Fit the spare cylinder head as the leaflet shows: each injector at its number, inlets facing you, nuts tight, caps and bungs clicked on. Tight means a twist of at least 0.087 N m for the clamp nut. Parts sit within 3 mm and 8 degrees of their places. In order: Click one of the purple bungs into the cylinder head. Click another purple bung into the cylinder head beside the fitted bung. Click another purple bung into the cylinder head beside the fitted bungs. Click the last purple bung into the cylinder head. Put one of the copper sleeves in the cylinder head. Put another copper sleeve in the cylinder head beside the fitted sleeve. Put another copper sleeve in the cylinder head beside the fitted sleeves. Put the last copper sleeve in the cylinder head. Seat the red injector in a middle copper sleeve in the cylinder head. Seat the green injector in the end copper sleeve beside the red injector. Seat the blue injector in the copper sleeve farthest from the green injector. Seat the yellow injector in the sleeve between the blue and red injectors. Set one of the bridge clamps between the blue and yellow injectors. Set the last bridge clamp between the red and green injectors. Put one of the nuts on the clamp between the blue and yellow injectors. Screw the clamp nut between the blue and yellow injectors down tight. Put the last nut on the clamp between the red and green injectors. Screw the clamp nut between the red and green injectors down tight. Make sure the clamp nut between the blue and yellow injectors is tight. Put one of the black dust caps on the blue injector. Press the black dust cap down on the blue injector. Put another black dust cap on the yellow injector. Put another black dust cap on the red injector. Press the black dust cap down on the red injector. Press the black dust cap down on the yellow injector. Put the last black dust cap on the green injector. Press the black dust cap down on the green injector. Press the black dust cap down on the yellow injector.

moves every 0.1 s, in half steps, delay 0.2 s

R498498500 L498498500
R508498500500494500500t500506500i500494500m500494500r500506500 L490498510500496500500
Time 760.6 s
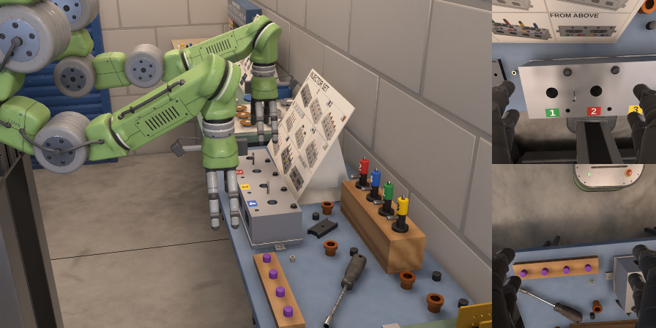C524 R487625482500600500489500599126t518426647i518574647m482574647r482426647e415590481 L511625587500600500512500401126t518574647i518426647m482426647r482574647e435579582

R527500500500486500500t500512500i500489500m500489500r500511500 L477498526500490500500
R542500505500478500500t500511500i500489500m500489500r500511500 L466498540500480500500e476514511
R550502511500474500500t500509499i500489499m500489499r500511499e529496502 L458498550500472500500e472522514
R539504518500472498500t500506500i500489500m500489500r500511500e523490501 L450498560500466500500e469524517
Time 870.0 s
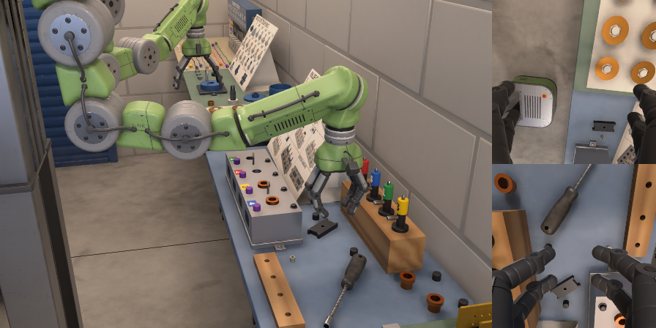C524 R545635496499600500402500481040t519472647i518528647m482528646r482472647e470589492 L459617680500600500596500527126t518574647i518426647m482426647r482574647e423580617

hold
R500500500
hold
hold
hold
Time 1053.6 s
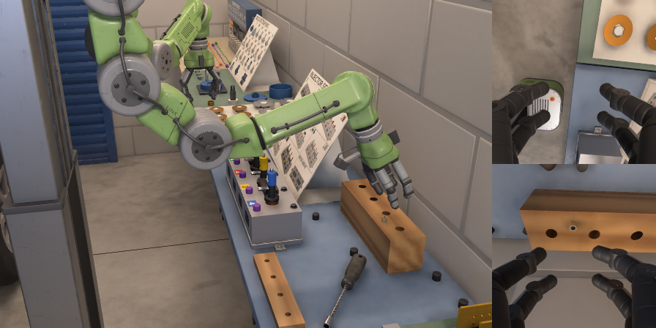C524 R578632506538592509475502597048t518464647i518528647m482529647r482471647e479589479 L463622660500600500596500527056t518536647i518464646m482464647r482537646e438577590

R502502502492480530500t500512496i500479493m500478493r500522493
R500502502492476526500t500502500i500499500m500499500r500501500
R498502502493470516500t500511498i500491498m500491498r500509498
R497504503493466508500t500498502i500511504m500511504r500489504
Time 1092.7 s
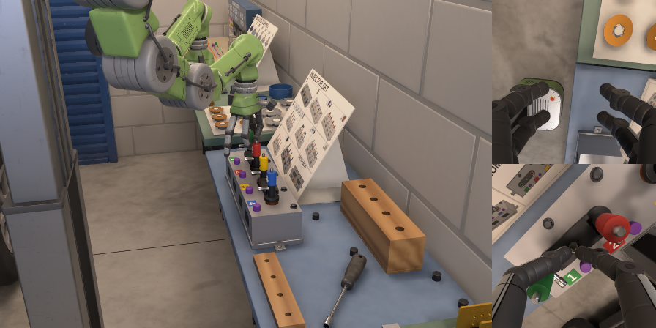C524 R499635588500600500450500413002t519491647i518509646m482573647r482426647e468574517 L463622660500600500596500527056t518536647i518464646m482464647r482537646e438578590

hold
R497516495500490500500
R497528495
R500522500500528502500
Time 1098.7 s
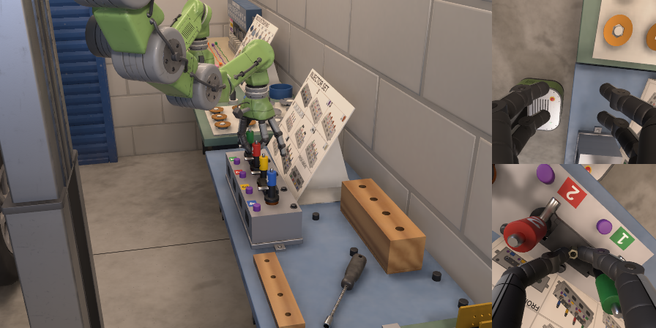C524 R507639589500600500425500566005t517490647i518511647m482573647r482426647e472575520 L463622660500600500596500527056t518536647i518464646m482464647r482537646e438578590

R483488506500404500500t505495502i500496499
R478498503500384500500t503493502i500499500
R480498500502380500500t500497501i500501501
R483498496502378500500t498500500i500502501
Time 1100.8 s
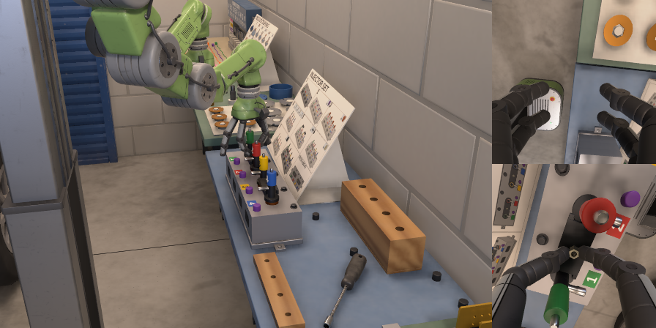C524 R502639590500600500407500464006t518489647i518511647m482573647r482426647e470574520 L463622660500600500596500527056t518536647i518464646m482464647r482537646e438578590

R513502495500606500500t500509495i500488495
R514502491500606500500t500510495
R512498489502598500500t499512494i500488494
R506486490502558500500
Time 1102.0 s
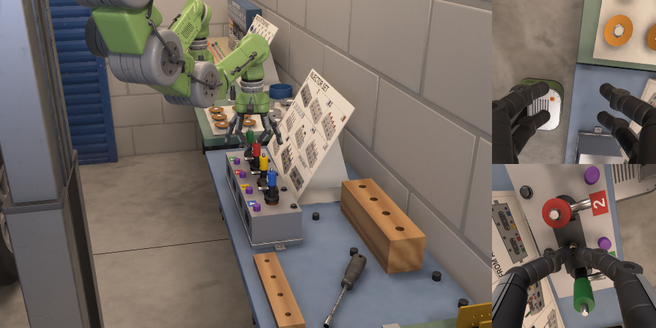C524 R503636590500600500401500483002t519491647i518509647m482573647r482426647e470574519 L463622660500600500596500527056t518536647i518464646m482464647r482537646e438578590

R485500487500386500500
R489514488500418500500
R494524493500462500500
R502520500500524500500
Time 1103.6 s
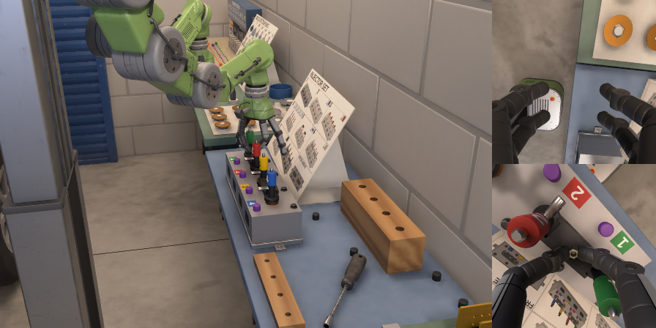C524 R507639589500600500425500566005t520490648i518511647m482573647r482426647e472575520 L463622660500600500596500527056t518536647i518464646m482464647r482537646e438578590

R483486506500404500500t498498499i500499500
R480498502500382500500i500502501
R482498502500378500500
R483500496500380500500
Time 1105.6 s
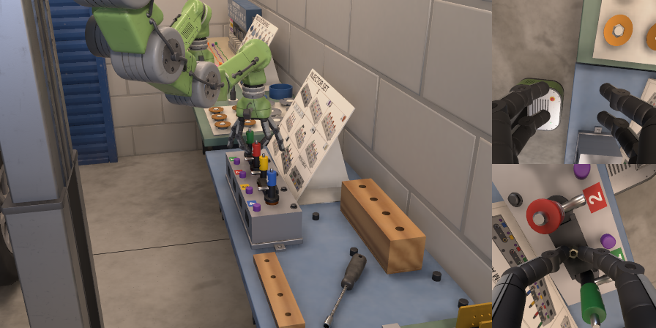C524 R505639590500600500405500530005t519489647i518510647m482573647r482426647e472574521 L463622660500600500596500527056t518536647i518464646m482464647r482537646e438578590

R499474496502510500500t498505498i500498498
R490478502502450500500t498507497i500495497
R484490503500404500500t500504498
R480496504500382500500t501499501i500500501
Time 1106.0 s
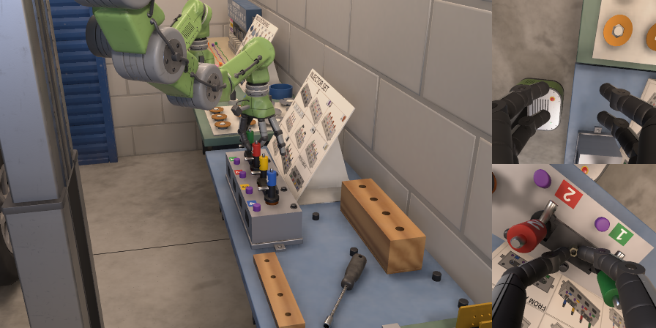C524 R506636590500600500423500563002t517492646i518510646m482573647r482426647e472575520 L463622660500600500596500527056t518536647i518464646m482464647r482537646e438578590

R480498500500378500500t502497501i500501501
R481500496500378500500t501497501
R482500492500380500500
R483498487502380500500
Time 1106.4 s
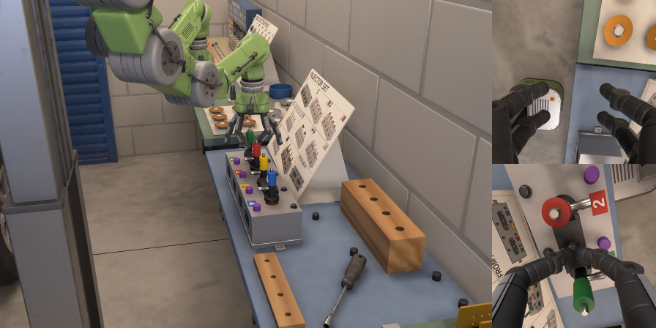C524 R503636590500600500400500494001t518492646i518509646m482573647r482426647e471574520 L463622660500600500596500527056t518536647i518464646m482464647r482537646e438578590

R486498485502388500500
R492498490500428500500
R495498495500472500500
R498498498
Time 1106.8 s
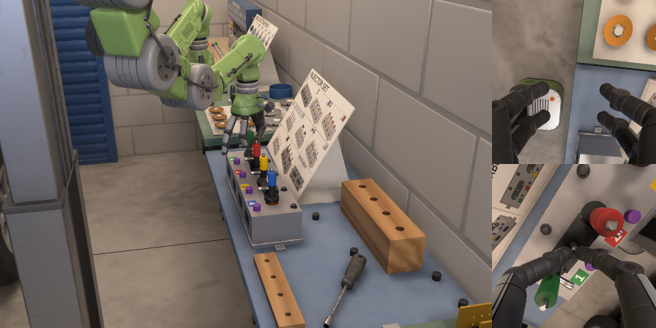C524 R500636589500600500440500420002t518491646i518509646m482573647r482426647e469575517 L463622660500600500596500527056t518536647i518464646m482464647r482537646e438578590

hold
R500502498500500500500
R499514496500492500500
R497524495500490498500
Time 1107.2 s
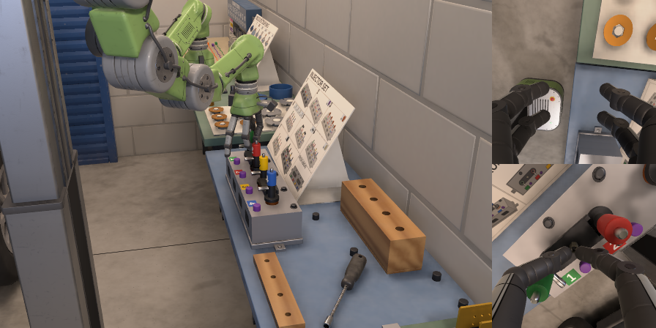C524 R499636588500600500451500413002t518491646i518509646m482573647r482426647e468575517 L463622660500600500596500527056t518536647i518464646m482464647r482537646e438578590

R500520500500528498500i500501501
R505518505500576500500i500501503
R510516508500600502500i500499503
R514516507500604502500i500498503
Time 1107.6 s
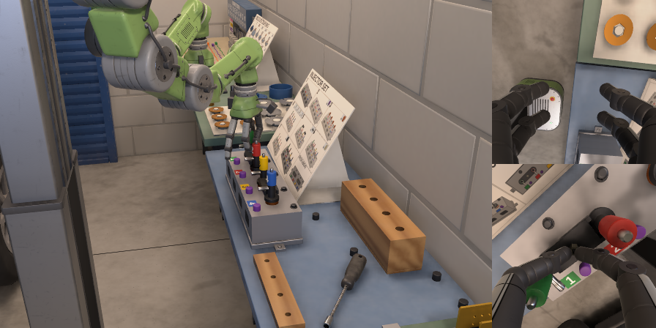C524 R500638589501600500440501420002t518490646i518508644m482573647r482426647e469574519 L463621660501600500596499527056t518536647i518464646m482464647r482537646e438578590

R515516503500604502500t500501501
R516516498500606502500i500500503
R518516496502606502500t501502500i500502503
R517518494502606502500t501504499i500505504
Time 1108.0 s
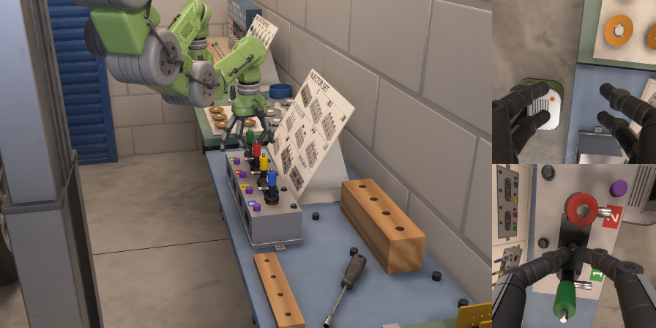C524 R502638590501600499404501474001t518490647i518507645m482573647r482426647e470574521 L463622660501600500596499527056t518536647i518464646m482464647r482537646e438578590

R516518488500604500500
R511510485500596500500t500503498i500501499
R504490489502560500500t499505497i500501498
R497478495502510500500t499505495i500502498
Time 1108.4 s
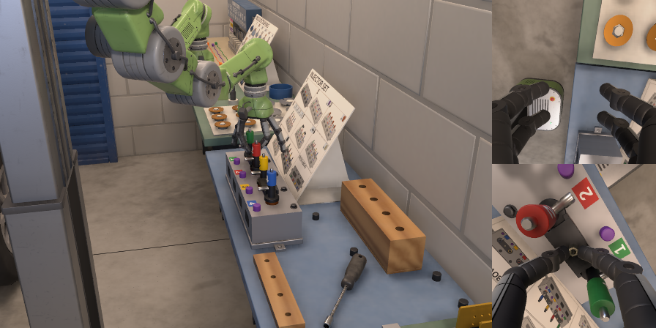C524 R506639590500600499412500548006t519489648i518511649m482573647r482426647e472574521 L463622661500600500596500527056t518536647i518464646m482464647r482537646e438578590

R490478502502450500500t499506495i500499497
R482490504500404500500t500503498i500497499
R480498502500384500500t500498502
R482500500500380500500t501496504i500498501
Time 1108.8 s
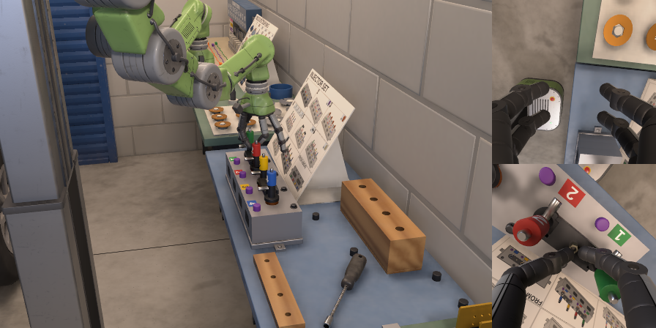C524 R506636590500600500417500556003t518494643i518513646m482573647r482426647e472575520 L463622660500600500596500527056t518536647i518464646m482464647r482537646e438578590

R483498496500378500500
R482498492500378500500
R483498487500378500500
R484500485500386500500
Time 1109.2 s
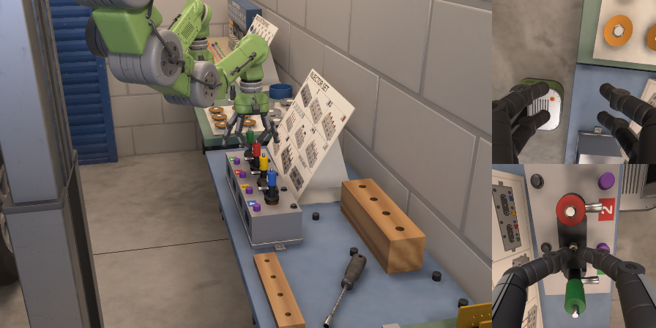C524 R502636590500600500404500473003t518491646i518510646m482573647r482426647e470574520 L463622661500600500596500527056t518536647i518464646m482464647r482537646e438578590

R490500490502428500500
R495498495500474500500
R500498498500496500500
hold
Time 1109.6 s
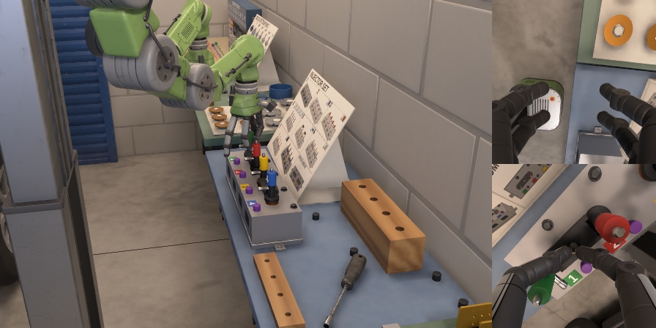C524 R499636588500600500448500414003t519490647i518510647m482573647r482426647e468575517 L463622660500600500596500527056t518536647i518464646m482464647r482537646e438578590

R500500498500506500500
R500500500500532500500
R503502503500560500500
R506502507500572500500
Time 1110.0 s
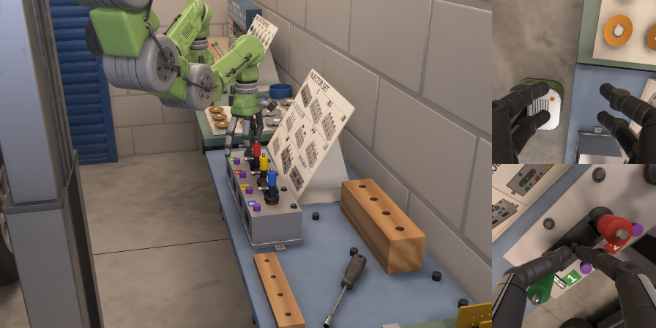C524 R500636588500600500449500414003t519490647i518510647m482573647r482426647e468574517 L463622660500600500596500527056t518536647i518464646m482464647r482537646e438578590

R507502505500570500500
R504510501502544500500
R500518500502516500500
R497516497
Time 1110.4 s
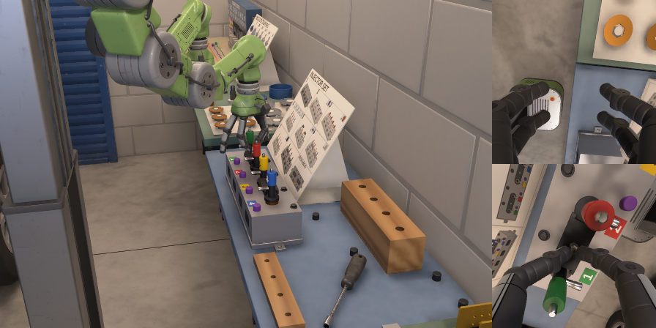C524 R501637590500600500413500451003t519490647i518510647m482573647r482426647e470574519 L463622660500600500596500527056t518536647i518464646m482464647r482537646e438578590

R497510495500500500500i500497500
R499504496t499503499i500495499
Rt499504498i500493498
Rt499506497i500491497
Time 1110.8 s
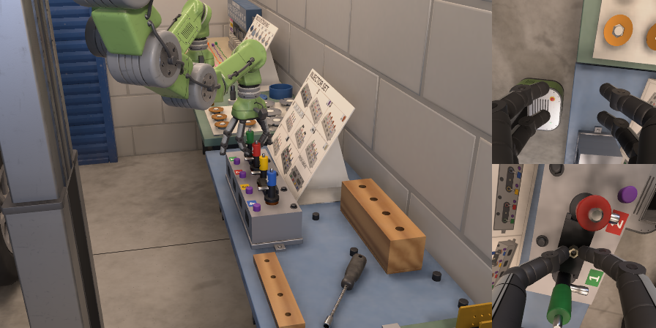C524 R501639590500600500411500454007t519489647i518512647m482573647r482426647e470575519 L463622660500600500596500527056t518536647i518464646m482464647r482537646e438578590

Rt499507497i500490497
Rt500511496i500488496
Rt501514495i500485494
Rt502518493i500484493
R497502497t502521492
Rt501522490
Rt500523489i500484493
hold
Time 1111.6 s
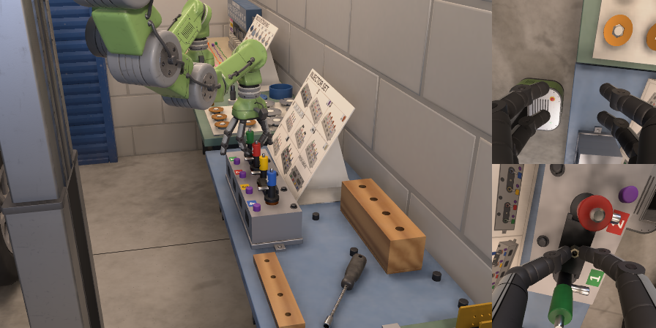C524 R502639590500600500411500453004t519492647i518512647m482573647r482426647e470575519 L463622660500600500596500527056t518536647i518464646m482464647r482537646e438578590

hold
hold
hold
R497504495500520500500
R499504496500538500500
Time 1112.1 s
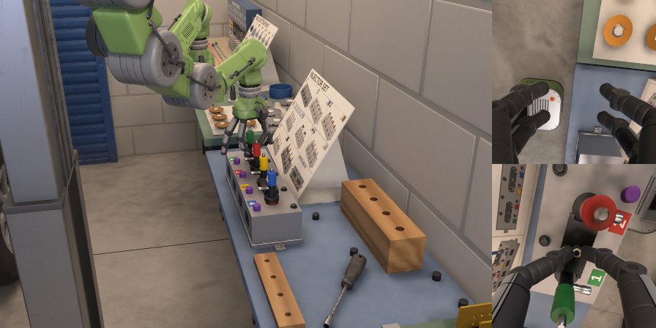C524 R502639590500600500412500453004t519494647i518514648m482573647r482426647e470575519 L463622660500600500596500527056t518536647i518464646m482464647r482537646e438578590

R499504496498546500500
R499504496498548502500
R499504496500548502500
R499502496500548500500
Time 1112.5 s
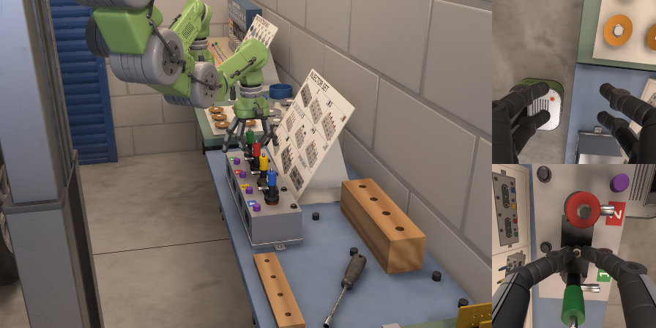C524 R503639591500600500402500482004t519494647i518514647m482573647r482426647e471574520 L463622660500600500596500527056t518536647i518464646m482464647r482537646e438578590

R499502496500548500500
R499502496500550502500
R499502494500550502500
R499502494500546500500
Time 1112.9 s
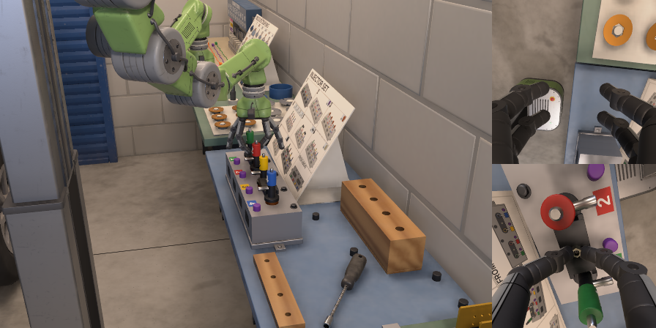C524 R505639591500600500401501512004t519494647i518514647m482573647r482426647e471574521 L463622660500600500596500527056t518536647i518464646m482464647r482537646e438578590

R495494497500528500500
R491486498500506500500
R488474501502474500500
R484460502502448502500
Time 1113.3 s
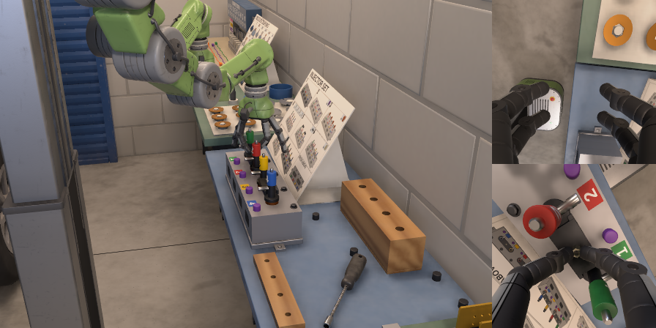C524 R506639590500600499407500537004t518493647i518514648m482573647r482426647e472574521 L463622660500600500596500527056t518536647i518464646m482464647r482537646e438578590

R483448498500440500500t500494500
R487442497500446500500t500492502
R493436497500456500500
R498436498498466500500
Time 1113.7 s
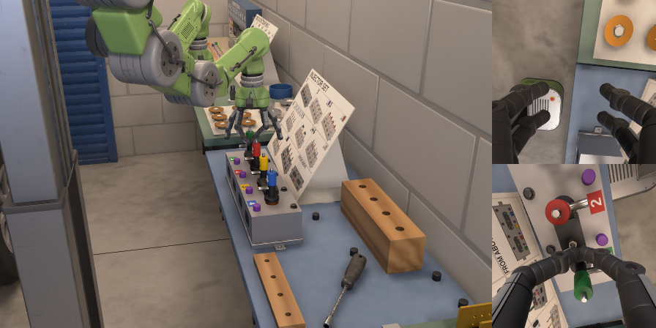C524 R503630590500600500400500503000t519497645i518509646m482574647r482426647e471574520 L463622660501600500596500527056t518536647i518464646m482464647r482537646e437578590

R498458498498482500500
hold
R497498497
R498496498500500500500
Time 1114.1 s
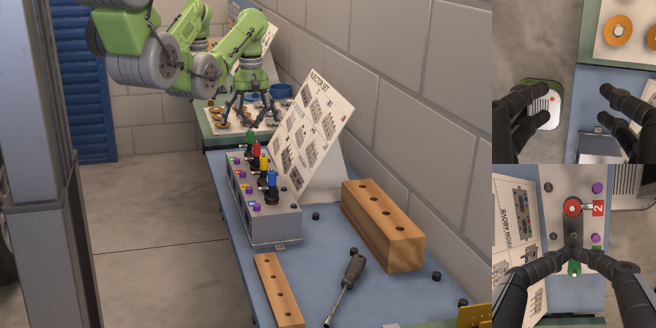C524 R503620590500600500402500483000t519492646i518504645m482574647r482426647e471570521 L463622660500600500596500527056t518536647i518464646m482464647r482537646e438578590

Rt500499500i500506502
hold
R499500496i500505502
hold
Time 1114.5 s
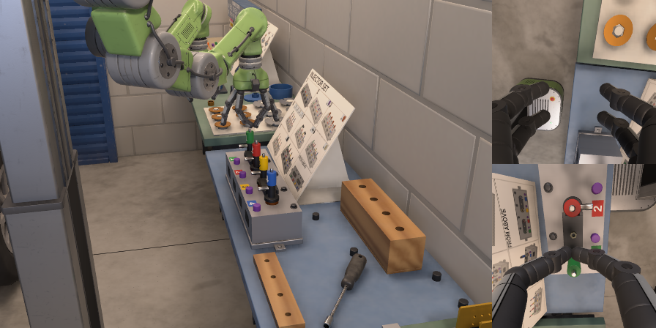C524 R502620591500600500402500483000t519491646i518506645m482574647r482426647e471570521 L463622660500600500596500527056t518536647i518464646m482464647r482537646e438578590

hold
hold
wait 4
R500522498
R499546496
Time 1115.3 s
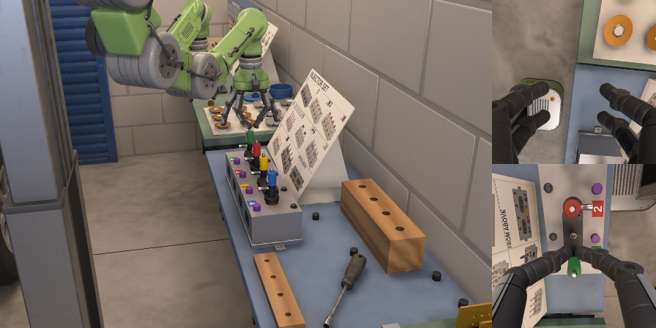C524 R503620590500600500402500483002t519491646i518509647m482574647r482426647e471570521 L463622660500600500596500527056t518536647i518464646m482464647r482537646e438578590

R499558496
R497554497502494500500
R493548495502462500500
R486536493500428500500
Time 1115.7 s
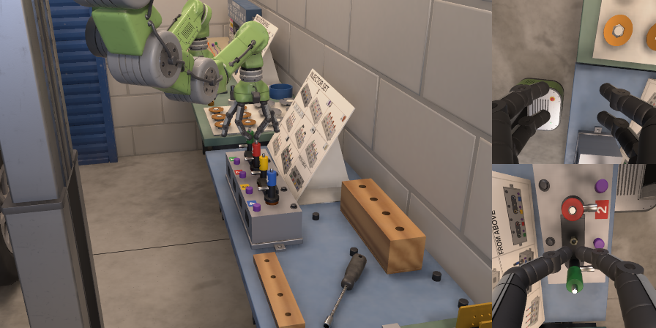C524 R503631590500600500402500481002t519491646i518509647m482574647r482426647e471573520 L463622660500600500596500527056t518536647i518464646m482464647r482537646e438578590

R486520491500410500500
R487508489502414500500
R492510492502446500500e494500493
R495518495500480500500e498498498
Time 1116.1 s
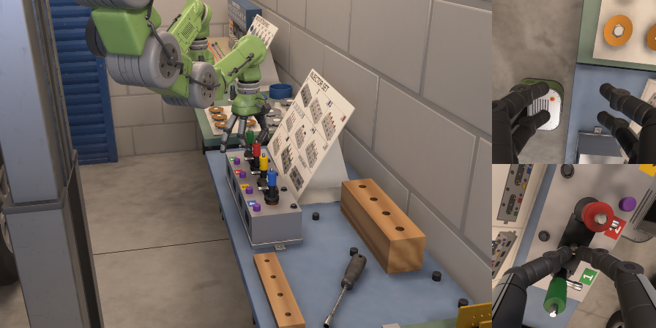C524 R500637589500600500428500430002t519491646i518509647m482574647r482426647e469574518 L463622660500600500596500527056t518536647i518464646m482464647r482537646e438578590

R498514498e500498502
R497512497500500500500t499499501
R500506498t499502500i500496499
Rt498503499i500494498
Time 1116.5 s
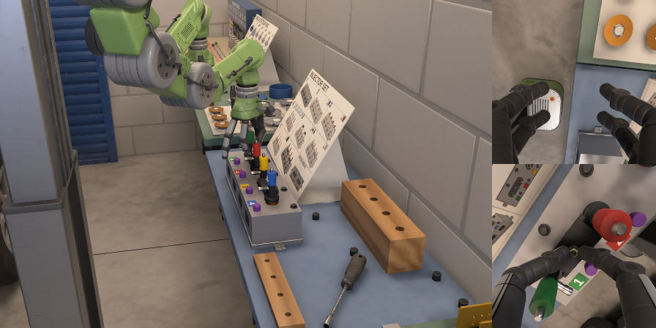C524 R500639589500600500435500424007t519489647i518512647m482574647r482426647e469574518 L463622660500600500596500527056t518536647i518464646m482464647r482537646e438577590

Rt499505499i500492497
Rt499505498i500490496
Rt500509496i500487495
Rt501513495i500484494
Rt502516493i500484493
Rt503518492
Rt502520490
Rt501521489
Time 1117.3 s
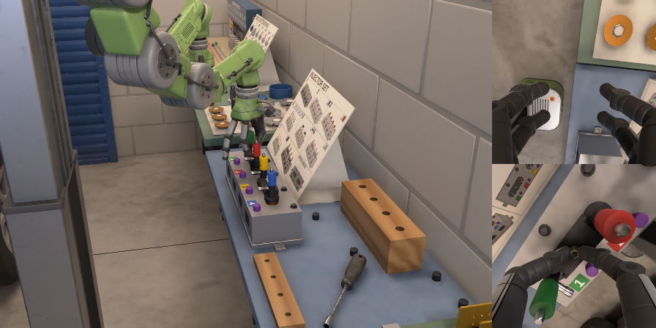C524 R500639589500600500435500424004t519492647i518512647m482574647r482426647e469574518 L463622660500600500596500527056t518536647i518464646m482464647r482537646e438577590

hold
hold
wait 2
R499502496500522500500
R502502498500540500500
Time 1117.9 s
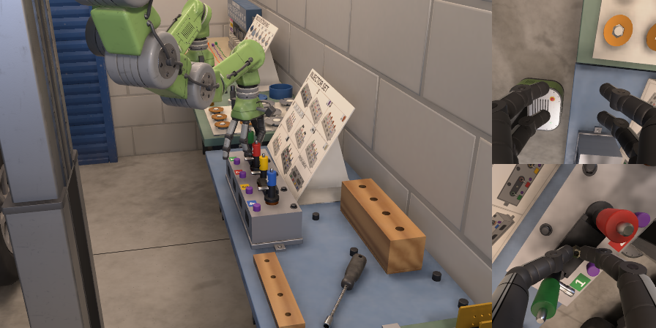C524 R500639589500600500436500423004t520493646i518513647m482574647r482426647e469574518 L463622660500600500596500527056t518536647i518464646m482464647r482537646e438577590

R502502498500548500500
R502502498500550500500
R502502498500552502500
R502502498500550502500
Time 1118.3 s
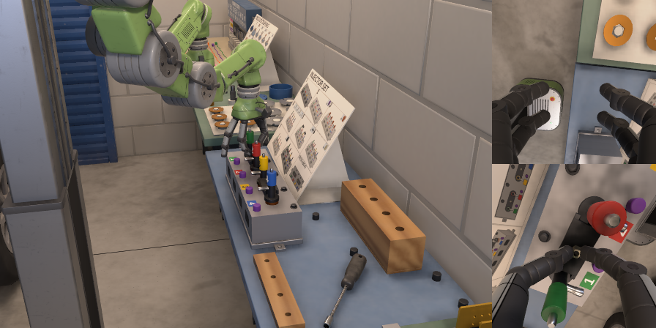C524 R501639590500600500418500443004t519493646i518513647m482574647r482426647e469574519 L463622660500600500596500527056t518536647i518464646m482464647r482537646e438577590

R502502498500550500500
R502502498500550500500
R501502496500550500500
R501500496500548500500
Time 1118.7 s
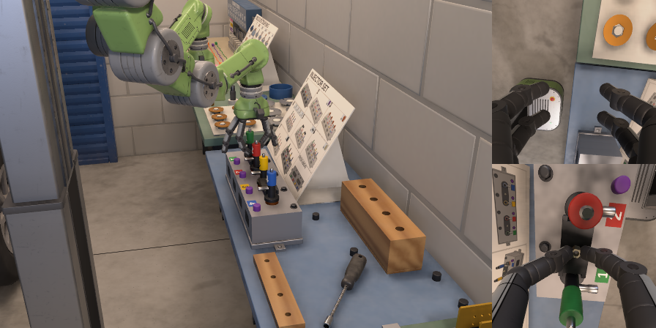C524 R503639591500600500403500474004t519493646i518513647m482574647r482426647e470574520 L463622660500600500596500527056t518536647i518464646m482464647r482537646e438577590

R499494494500532500500t499501499
R494484493t499502499
R494472491500496500500t499504498i500483493
R496460493500484500500t500510495
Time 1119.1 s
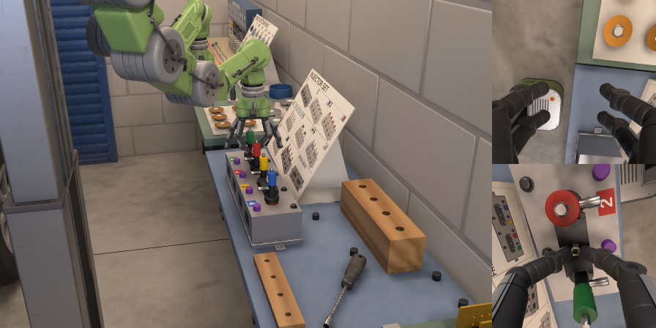C524 R503639591500600500400500500005t518489647i518511647m482574647r482426647e471574520 L463622661500600500596500527056t518536647i518464646m482464647r482537646e437578590

R497452495500480500500i500490495
R498442498500482500500t501504499
R498436500498486500500t501502500
R498436500498490500500
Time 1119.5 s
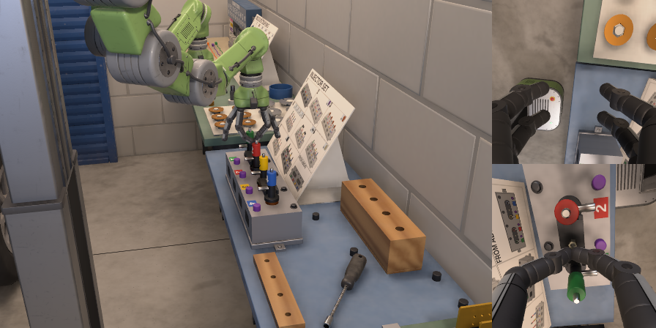C524 R503630590500600501401500489000t518493646i518504644m482574647r482426647e470573520 L463622660500600500596500527056t518536647i518464646m482464647r482537646e437577589

R498458498500494500500t500502499
R497484497
hold
hold
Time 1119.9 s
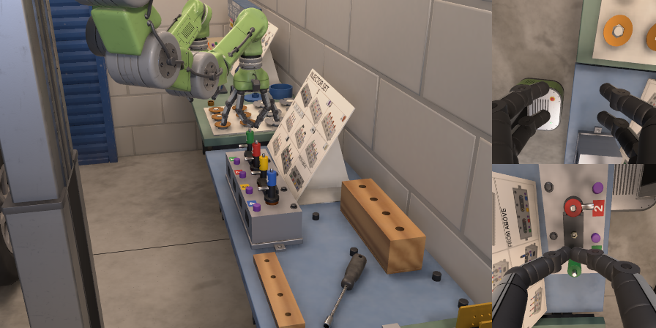C524 R503620590500600501402500482000t518491647i518503644m482574647r482426647e471569520 L463622661500600500596500527056t518536647i518464646m482464647r482537646e438577590

hold
hold
Rt500500499i500507503
hold
hold
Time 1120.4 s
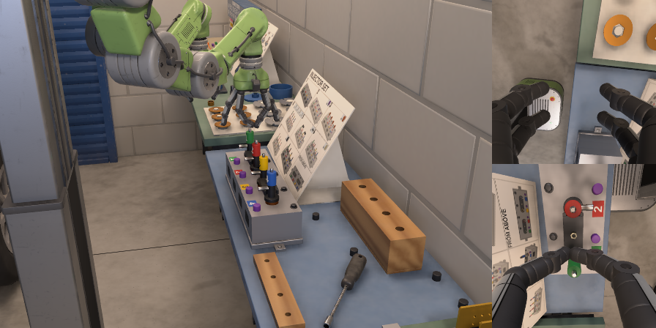C524 R503620590500600500402500482000t518490647i518502643m482574647r482426647e471569521 L463622660500600500596500527056t518536647i518464646m482464647r482537646e438577590

Rt500500501
Rt500500501
hold
hold
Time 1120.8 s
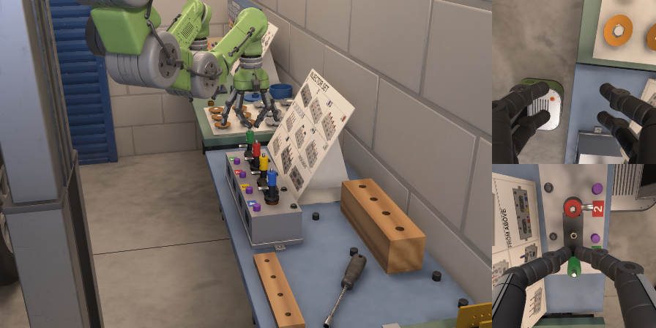C524 R503620590500600500402500482003t518490647i518509646m482574647r482426647e471569521 L463622660500600500596500527056t518536647i518464646m482464647r482537646e438577590

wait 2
R502498479e501518494 Le501510504
R505498460e499522476 Le501512504
R509500439
R512496424
R513500411
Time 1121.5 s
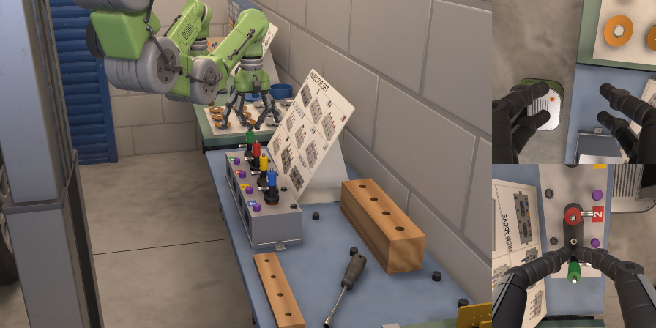C524 R503620587500600500402500482002t518490647i518509646m482574647r482426647e471572518 L463622660501600500596500527056t518536647i518464646m482464647r482537646e438579590

R515498409
R514500407
R515500409
R515500413
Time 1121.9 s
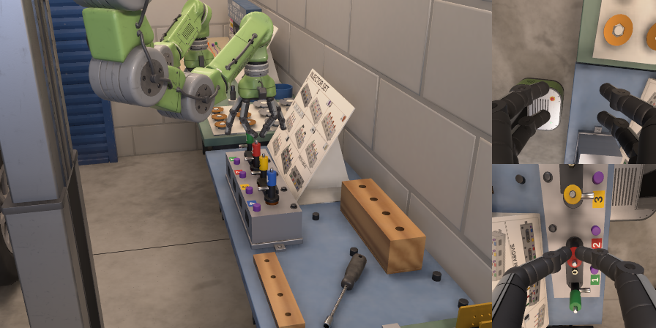C524 R506620569500600501402500482002t518490647i518509646m482574647r482426647e468577505 L463622660500600500596500527056t518536647i518464646m482464647r482537646e438579590

R515500419
R510500434
R506500454
R503500475
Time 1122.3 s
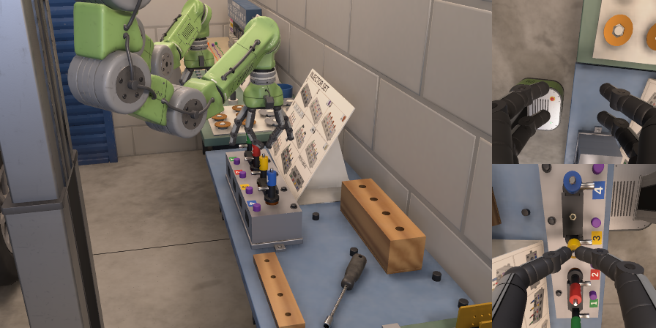C524 R510620551500600501402500482002t518490647i518509646m482574647r482426647e465580492 L463622660500600500596500527056t518536647i518464646m482464647r482537646e438579590

hold
hold
hold
R500524500
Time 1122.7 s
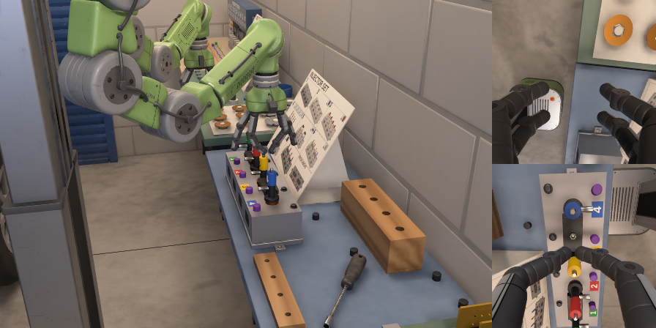C524 R511620545500600501402500482002t518490647i518509646m482574647r482426647e463580488 L463622660500600500596500527056t518536647i518464646m482464647r482537646e438579590

R498548500
R498558500
R498554498500492500500
R493548495500458498500
